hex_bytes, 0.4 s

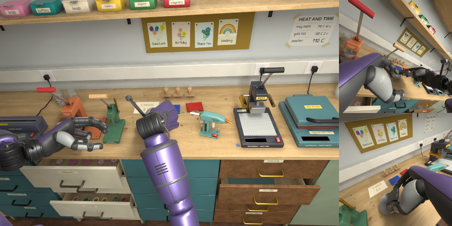R -148 771 862, -48 70 53, 77 4 64, 31, tips 15 42 217, 29 120 219, 11 79 110, -17 76 97, -39 74 88. L -362 722 694, 95 33 1, 1 0 -100, 76, tips 27 -31 217, 42 -133 219, 11 -133 219, -17 -70 116, -37 -68 104. Camera 895, -5 66 75, 100 7 0

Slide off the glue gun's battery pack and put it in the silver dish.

8687E48D37D47C781BE7E8008008008008008008008008008008008008008008008057FC8048078037F78CC800800800800800800800800800800800800800800800
